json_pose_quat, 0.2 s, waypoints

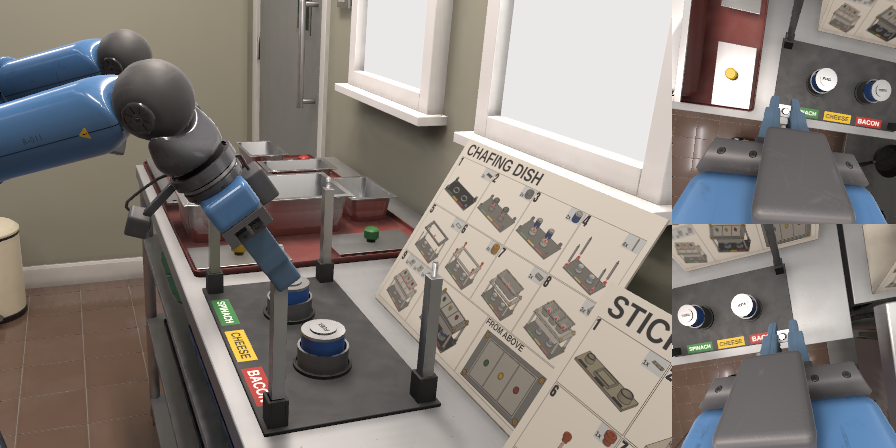R 549 -484 196, 56 -1 -83, -1 -100 0, 15. L 551 -102 195, 56 0 -83, -1 -100 0, 15. Base. Camera 351 -1157 490, 34 88 -32, 94 -34 4
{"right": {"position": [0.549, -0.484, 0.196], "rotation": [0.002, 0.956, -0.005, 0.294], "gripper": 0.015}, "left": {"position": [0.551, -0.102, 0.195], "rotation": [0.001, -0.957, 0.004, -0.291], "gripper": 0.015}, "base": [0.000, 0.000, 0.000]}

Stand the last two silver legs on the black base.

{"right": {"position": [0.549, -0.483, 0.192], "rotation": [0.002, 0.954, -0.002, 0.300], "gripper": 0.007}, "left": {"position": [0.551, -0.102, 0.192], "rotation": [0.000, -0.955, 0.004, -0.297], "gripper": 0.007}}
